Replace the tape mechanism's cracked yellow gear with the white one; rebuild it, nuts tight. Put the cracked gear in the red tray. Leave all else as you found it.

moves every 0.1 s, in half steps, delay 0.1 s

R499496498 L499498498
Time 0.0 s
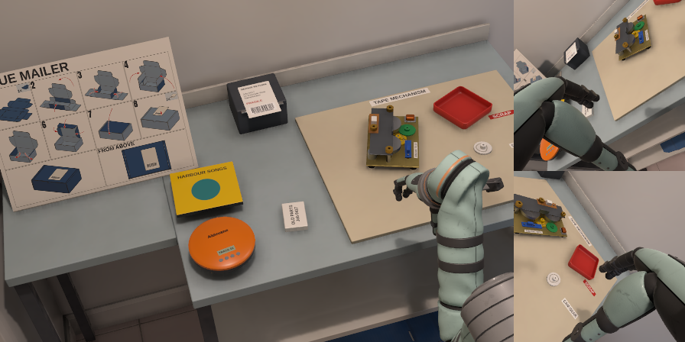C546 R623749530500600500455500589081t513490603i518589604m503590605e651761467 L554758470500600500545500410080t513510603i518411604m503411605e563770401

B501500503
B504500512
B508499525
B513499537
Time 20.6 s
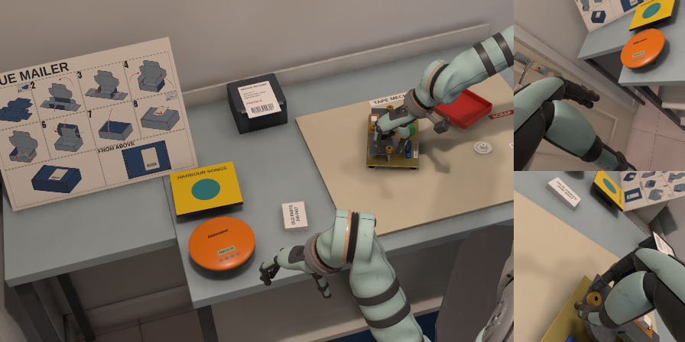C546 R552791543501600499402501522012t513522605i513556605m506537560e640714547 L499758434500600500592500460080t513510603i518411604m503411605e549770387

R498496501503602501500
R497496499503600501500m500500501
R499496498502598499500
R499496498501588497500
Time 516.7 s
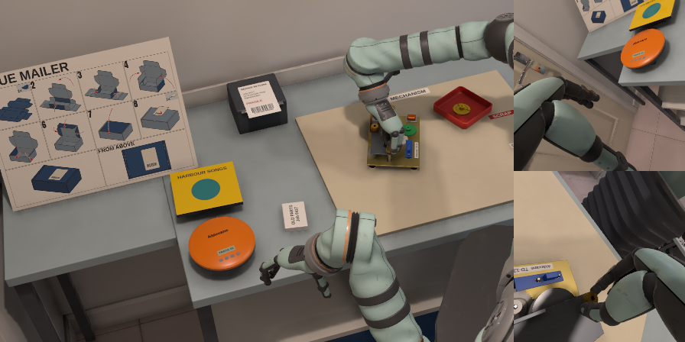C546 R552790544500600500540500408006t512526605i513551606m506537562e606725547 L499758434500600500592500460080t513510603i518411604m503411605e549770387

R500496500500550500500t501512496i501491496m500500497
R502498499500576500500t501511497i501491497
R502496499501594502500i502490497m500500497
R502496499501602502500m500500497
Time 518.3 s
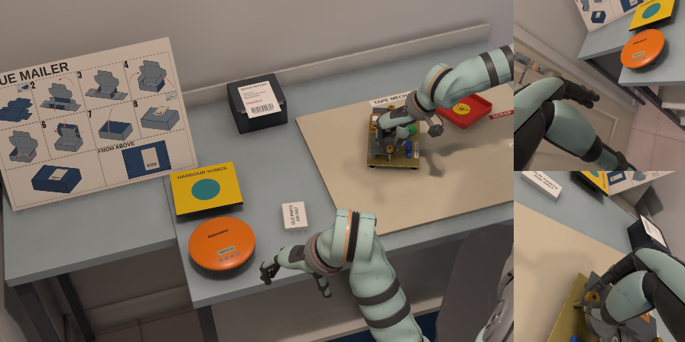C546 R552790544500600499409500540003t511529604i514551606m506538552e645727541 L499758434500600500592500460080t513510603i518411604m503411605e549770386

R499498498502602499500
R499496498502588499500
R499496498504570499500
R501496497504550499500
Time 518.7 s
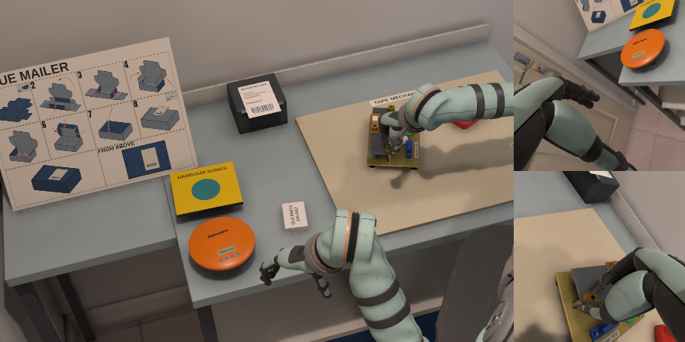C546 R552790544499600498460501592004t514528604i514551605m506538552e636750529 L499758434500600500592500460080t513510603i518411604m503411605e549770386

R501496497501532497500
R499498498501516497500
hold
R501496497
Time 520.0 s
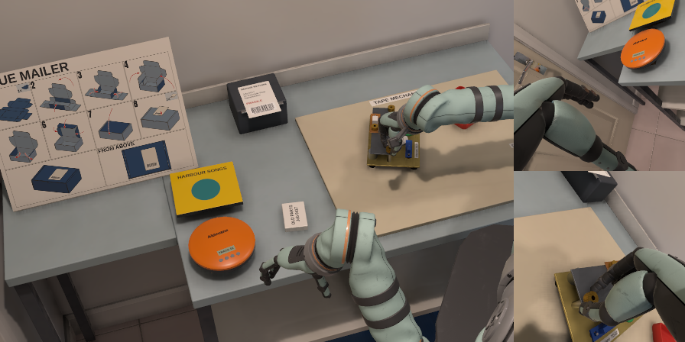C546 R552790544500600500448500585008t514525605i514553606m506538552e639746531 L499758434500600500592500460080t513510603i518411604m503411605e549770386

R503496497498394501500m500500501
R501498496498394501500t500499500m500499505
R501496496498398501500i499500500
R501496504498414501500m500499504
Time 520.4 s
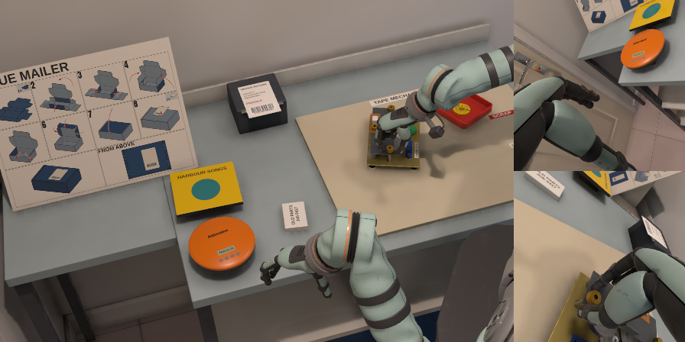C546 R552791543501600500402501521012t514522605i514556606m506538554e643721544 L499758434500600500592500460080t513510603i518411604m503411605e549770386

R501494510501428502500i499501499
R499494504501428502500m500500502
R499496498498412501500t499500500
R499494496498398501500m500500502
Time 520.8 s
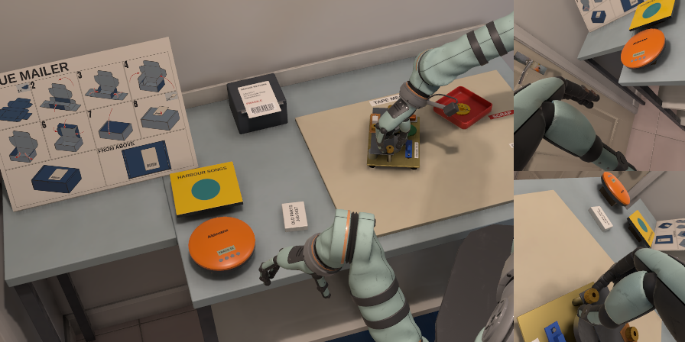C546 R552790545500600501408501462012t514522605i513556605m506537558e636712548 L499758434500600500592500460080t513510603i518411604m503411605e549770386

R499494496498394501500
R497496497500394500500m499500502
R496496495502392499500
R499496496502396499500m500500502
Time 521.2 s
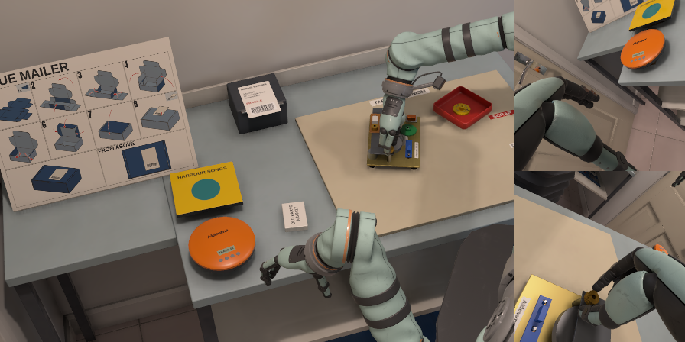C546 R552790545499600499462499408012t513522605i513557605m506537560e624722548 L499758434500600500592500460080t513510603i518411604m503411605e549770386

R501496496502410499500m500500502
R503496497504428499500
R503496497503448497500
R501496497501466497500
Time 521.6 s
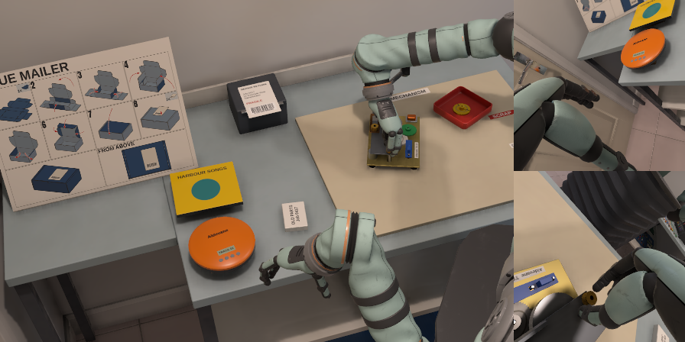C546 R552790544499600499528500404012t513522605i513557605m505536562e609725548 L499758434500600500592500460080t513510603i518411604m503411605e549770386

R501498497502484499500
R501498497
hold
R501496497
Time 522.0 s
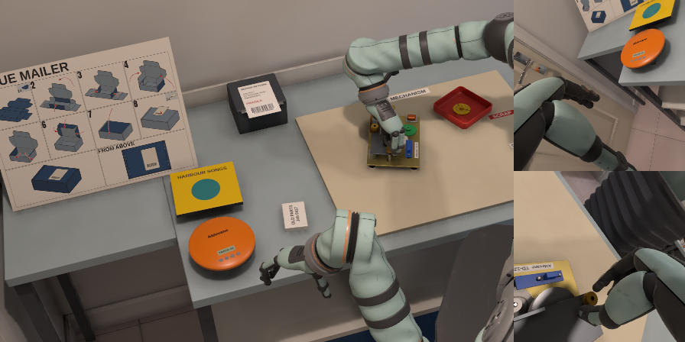C546 R552790544500600500543500410012t513522605i513557605m505536562e606725547 L499758434500600500592500460080t513510603i518411604m503411605e549770386

Rt500504500i500498501
Rt500506500i500497501
Ri500496500
R501496497500502500500t500505500i501494500
R501496497500504500500t500500499i501494500
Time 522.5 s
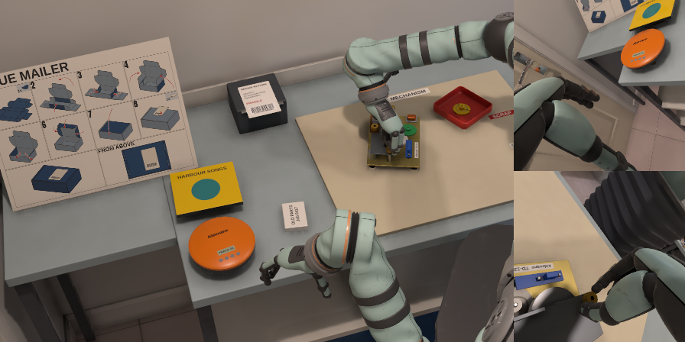C546 R552790544500600500543500410007t513526605i513554606m505537562e606725547 L499758434500600500592500460080t513510603i518411604m503411605e549770386

R501498497500506500500i501494500
R501498497500510500500t500505499i500497499
R502496499500528500500t501510498i501494497m500500499
R500496500500550500500t501511498i501493497m500500497
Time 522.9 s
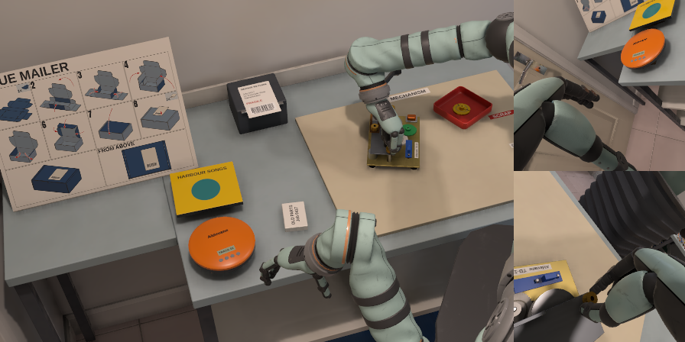C546 R552790544500600500535500406005t513526605i513551606m505537562e606725547 L499758434500600500592500460080t513510603i518411604m503411605e549770386

R502498499500572500500t501508498i501495498
R502496499500588500500t501508498i500493498m500500497
R502496499501596502500i501492498m500500497
R503496497501596502500t502509497i501491497e577476502
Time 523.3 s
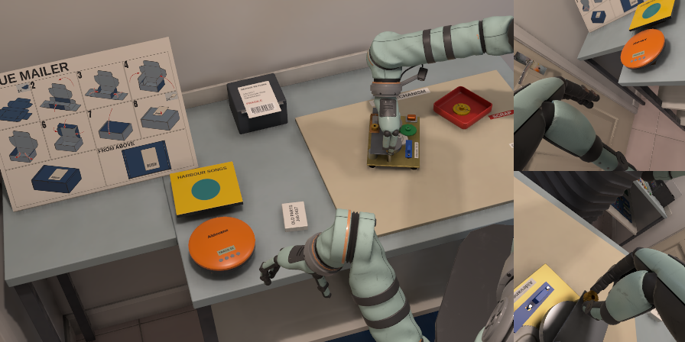C546 R552790544500600500479500402003t512528604i513551605m505537559e617724548 L499758434500600500592500460080t513510603i518411604m503411605e549770386

R503496497500596500500t503510497i502489496m500500497
R502498499498598501500t503511497
R502498499501598502500m500500498
R504498499503596501500t503510497m500500498
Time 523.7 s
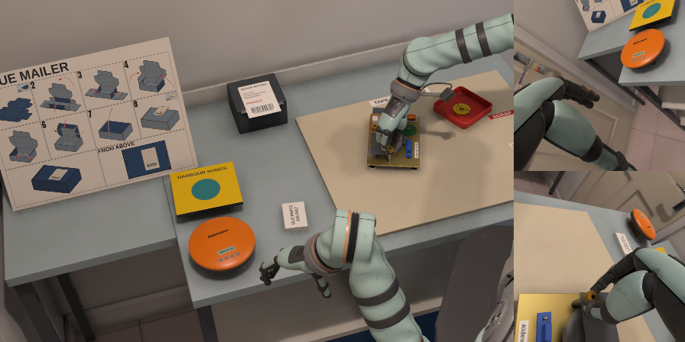C546 R552790545501600500418501443002t512529604i513552605m505537556e633718548 L499758434500600500592500460080t513510603i518411604m503411605e549770387

R503496497501584502500m500500498e518456503
R501498491499574503500e528514489
R501498491498576501500e545570470
R501496496500588500500i502488496m500501499e543600458
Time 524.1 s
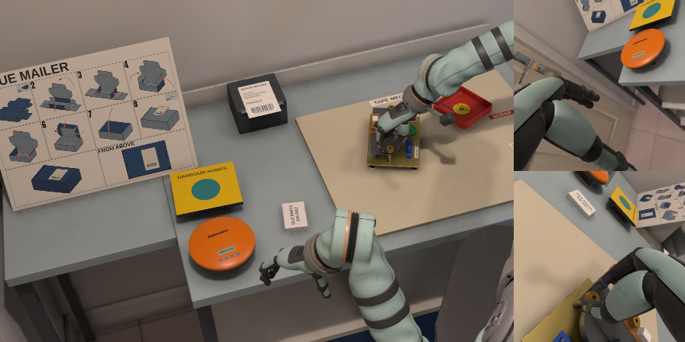C546 R552791544501600499400501501002t512529604i513552605m505537554e639712548 L499759434500600500592500460080t513510603i518411604m503411605e549770387

R501496497503596501500
R501496497503600501500
R499496498503600501500
R500496500502600499500
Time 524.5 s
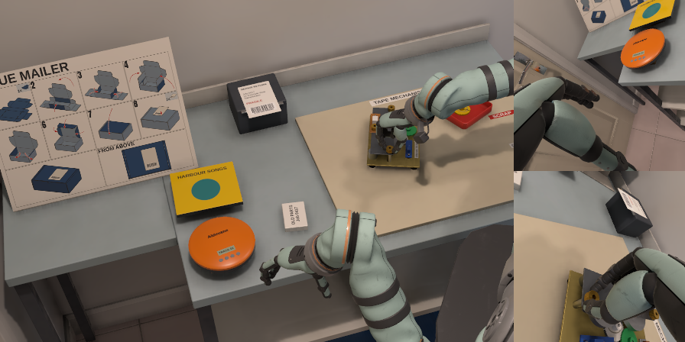C546 R552790544500600498425501567003t512529604i514552605m505538553e644734538 L499758434500600500592500460080t513510603i518411604m503411605e549770387

R500496500502592499500
R499496498504578499500
R499496498503560497500
R501496497501542497500
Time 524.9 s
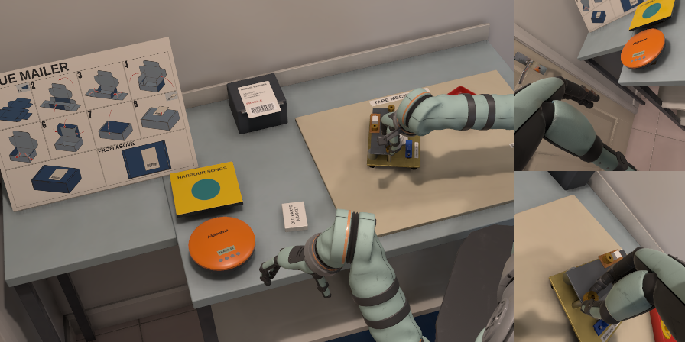C546 R552790544499600499480501598003t513528604i514551605m505538553e633754526 L499758434500600500592500460080t513510603i518411604m503411605e549770387

R501496497502526499500
R501496497502512499500
hold
hold
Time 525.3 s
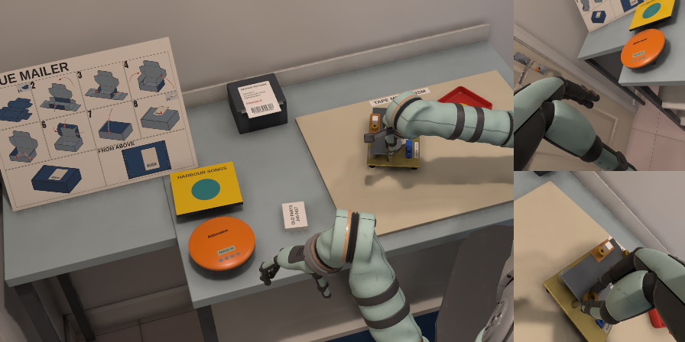C546 R552790544499600500496500600003t513528605i514551605m505538553e626762518 L499758434500600500592500460080t513510603i518411604m503411605e549770387

R501496497500496500500t502509497i500492497
R501494497500490500500t501503499i500497499
R501494497500474500500t500499500i500501500e525468538
R501496497500454500500t500499500i501501500
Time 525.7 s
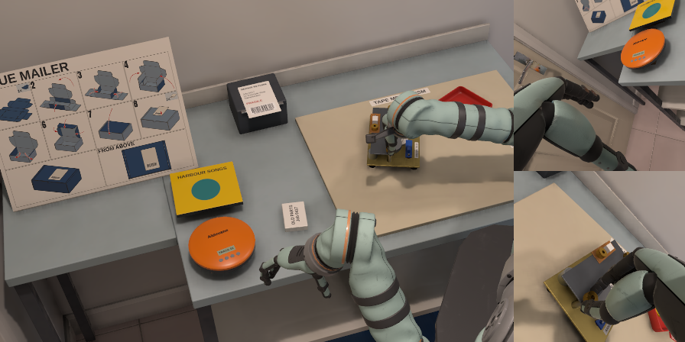C546 R551790544499600500490500599004t513528605i513551605m505538553e627761520 L499758434500600500592500460080t513510603i518411604m503411605e549770387

R501496497500430500500t500498500i501501500
R503496497500412500500t500498500i501502500
R503496497500402500500t499497500i500503500
R503496497501400502500
